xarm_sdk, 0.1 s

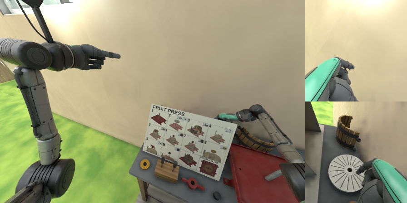R 501 -458 89, -14 22 -97, 85 53 -1, 51, tips 15 2 124, 15 92 125, 6 44 74, -10 40 66, -22 39 59. L 522 122 533, 51 -83 -23, -83 -55 14, 72, tips 15 12 123, 15 -106 124, 6 -43 75, -10 -40 66, -21 -39 60. Base. Camera 103 -6 624, 80 -5 -60, -6 -100 0
right.set_servo_cartesian([500.7, -457.6, 88.9, -179.7, -15.0, 121.9])
right.set_gripper_position(456)
right.move_thumb(15.3, 1.7, 124.1)
right.move_index(15.3, 92.5, 125.1)
right.move_middle(6.3, 43.8, 74.4)
right.move_ring(-9.8, 40.2, 66.1)
right.move_little(-21.6, 39.2, 59.5)
left.set_servo_cartesian([521.6, 122.0, 533.0, 148.7, -74.1, -26.2])
left.set_gripper_position(636)
left.move_thumb(15.1, 12.3, 123.0)
left.move_index(15.4, -105.5, 123.8)
left.move_middle(6.3, -43.5, 74.8)
left.move_ring(-9.9, -40.2, 65.8)
left.move_little(-21.3, -38.7, 59.7)
base.move(0.0, 0.0, 0.0)

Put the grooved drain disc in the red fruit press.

right.set_servo_cartesian([508.2, -437.1, 62.5, -179.8, -14.8, 121.9])
right.set_gripper_position(458)
right.move_thumb(15.3, 1.4, 124.1)
right.move_index(15.4, 92.6, 124.9)
right.move_middle(6.3, 43.9, 74.4)
right.move_ring(-9.6, 40.2, 65.9)
right.move_little(-20.6, 38.9, 59.4)
left.set_servo_cartesian([521.4, 122.1, 532.9, 148.7, -74.2, -26.2])
left.set_gripper_position(634)
left.move_thumb(15.0, 11.9, 123.1)
left.move_index(15.6, -105.6, 124.2)
left.move_middle(6.3, -43.2, 74.9)
left.move_ring(-10.0, -40.3, 65.8)
left.move_little(-20.6, -38.6, 59.6)
base.move(0.1, 0.1, 0.0)
